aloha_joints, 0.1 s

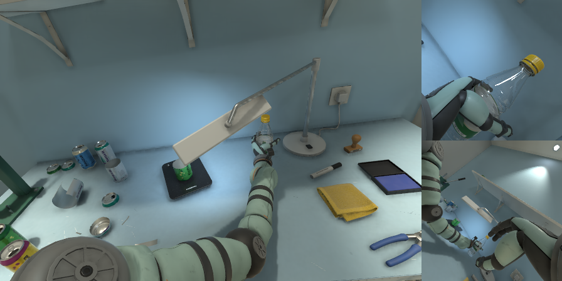R joints 51 52 -17 113 124 -61 -15, 485 -77 284, 12 63 -77, 15 75 64, 46, tips 12 10 105, 18 69 105, 3 69 106. L joints 61 -3 63 51 -11 17 60, 753 396 111, 99 -5 12, -5 -100 4, 71, tips 13 3 105, 18 -84 105, 4 -78 105. Torso joints 189. Camera 164 64 566, 54 63 -56, 69 -71 -14
[1.060, -0.054, 1.104, 0.883, -0.188, 0.304, 1.041, 0.88, 0.013, 0.003, 0.105, 0.018, -0.084, 0.105, 0.004, -0.078, 0.105, 0.884, 0.903, -0.302, 1.965, 2.167, -1.068, -0.254, 0.57, 0.012, 0.010, 0.105, 0.018, 0.069, 0.105, 0.003, 0.069, 0.106, 0.189]

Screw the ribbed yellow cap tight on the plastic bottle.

[1.060, -0.054, 1.103, 0.882, -0.188, 0.307, 1.041, 1.00, 0.013, 0.011, 0.103, 0.017, -0.091, 0.103, 0.004, -0.088, 0.105, 0.883, 0.902, -0.302, 1.965, 2.167, -1.068, -0.255, 0.57, 0.012, 0.010, 0.105, 0.018, 0.069, 0.105, 0.004, 0.069, 0.106, 0.189]
